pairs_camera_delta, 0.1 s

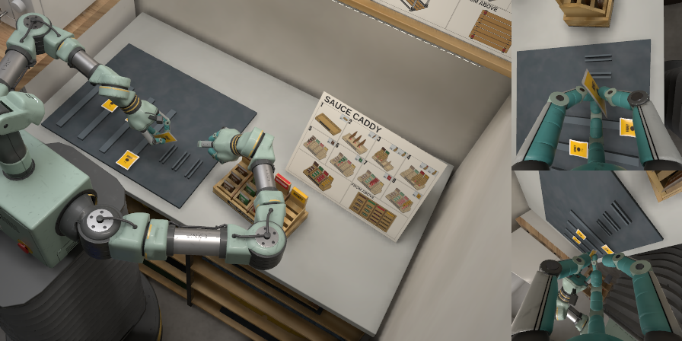R -134 -73 1659, -59 -4 81, -45 85 -28, 21, tips 0 -18 146, 16 9 146, -16 9 147. L -283 -100 1748, 44 55 71, -8 81 -58, 0, tips 0 11 144, 5 -4 142, -5 -4 141. Base. Camera 1575, 9 -54 -84

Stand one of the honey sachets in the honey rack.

R: position x=-4 y=-2 z=-1 rotation rx=+0.8 ry=-1.4 rz=-0.1 grip=+1 index index_x=+0 index_y=+0 index_z=+0 middle middle_x=+0 middle_y=+0 middle_z=+0 | L: position x=+77 y=+9 z=-22 rotation rx=+7.0 ry=+20.0 rz=+5.7 grip=+7 thumb thumb_x=+0 thumb_y=-18 thumb_z=-11 index index_x=-18 index_y=+11 index_z=-14 middle middle_x=+17 middle_y=+11 middle_z=-13 | base forward=+0 left=+0 turn_left=+0.0
